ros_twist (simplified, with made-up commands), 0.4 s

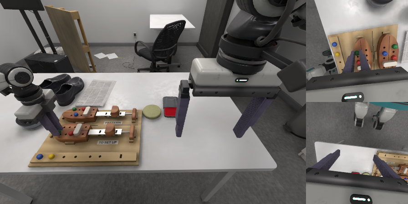R 351 -126 276, 0 0 -100, 0 100 0, 128. L 494 401 77, 0 0 -100, 100 2 0, 17. Base. Camera 154 1 534, 75 1 -66, 1 -100 0

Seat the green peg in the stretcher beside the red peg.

right_twist: {linear: {x: 0.000, y: 0.000, z: 0.000}, angular: {x: 0.00, y: 0.00, z: 0.00}}
right_gripper: {position: 0.128}
left_twist: {linear: {x: 0.000, y: 0.000, z: -0.013}, angular: {x: 0.00, y: 0.00, z: 0.00}}
left_gripper: {position: 0.000}
cmd_vel: {linear: {x: 0.000, y: 0.000}, angular: {z: 0.000}}
